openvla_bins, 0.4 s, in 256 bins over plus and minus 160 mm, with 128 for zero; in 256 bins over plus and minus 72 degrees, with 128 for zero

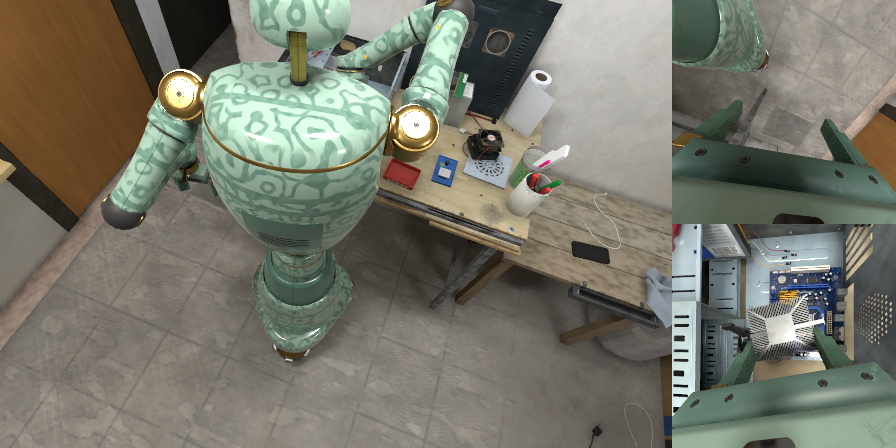R 40 -427 1245, 0 2 100, 99 14 0, 75. L -469 -120 1286, -6 49 87, -99 -16 2, 110. Base. Camera 1934, 8 -48 -87

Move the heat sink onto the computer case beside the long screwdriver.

70 111 87 131 111 97 152 128 128 128 128 128 128 255 128 128 128
